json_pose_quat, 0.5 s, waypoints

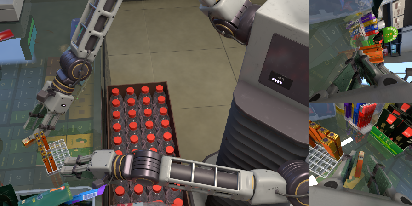R 631 -549 31, 71 -13 -70, -18 -98 0, 34. L 657 -378 28, 44 -85 -30, 15 -27 95, 0. Camera 909 120 875, -52 -41 -75, -63 78 1
{"right": {"position": [0.631, -0.549, 0.031], "rotation": [0.035, 0.917, -0.083, 0.388], "gripper": 0.034}, "left": {"position": [0.657, -0.378, 0.028], "rotation": [0.574, 0.784, 0.193, 0.136], "gripper": 0.000}}

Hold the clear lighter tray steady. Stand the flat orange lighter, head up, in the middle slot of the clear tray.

{"right": {"rotation": [0.034, 0.918, -0.083, 0.386], "gripper": 0.000}, "left": {"position": [0.657, -0.378, 0.025], "rotation": [0.571, 0.786, 0.193, 0.136]}}
